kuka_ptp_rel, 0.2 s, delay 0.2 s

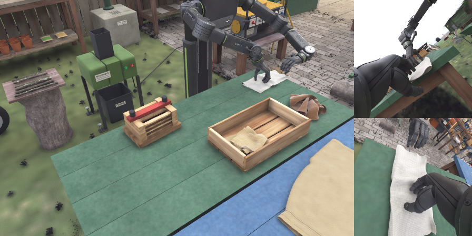R joints 93 29 -118 94 85 -39 13, 516 -56 17, -12 -17 -98, 55 81 -21, 32, tips 12 17 104, 18 61 105, 4 62 105, -11 63 102, -24 65 92. L joints 49 37 -64 54 151 -75 -108, 528 143 7, -1 -70 -71, 1 71 -70, 44, tips 13 -11 104, 18 -67 105, 3 -68 105, -10 -68 102, -23 -69 91. Torso joints 679. Base. Camera 1434 -1239 858, -67 44 -60, 59 81 -6

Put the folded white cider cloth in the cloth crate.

R: GRIP(36.5)
L: PTP_REL {A1 -0.02, A2 -0.81, A3 0.04, A4 0.18, A5 -0.40, A6 0.88, A7 0.30}
L: GRIP(44.2)
